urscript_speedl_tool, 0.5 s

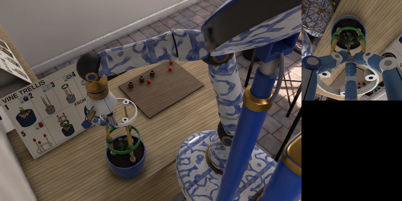R -175 741 584, 0 100 7, -64 -5 76, 7, tips 0 -15 146, 9 7 145, -8 3 146. Base. Camera 1101, -3 74 67, 100 5 0

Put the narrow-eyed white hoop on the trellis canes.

speedl(in_tool([0.005, 0.007, 0.013, -0.08, -0.19, -0.15]), a=5)
rq_move(255)
set_thumb([0.000, 0.000, 0.000])
set_index([0.000, 0.000, 0.000])
set_middle([0.000, 0.000, 0.000])
set_base([0.000, 0.000, 0.000])
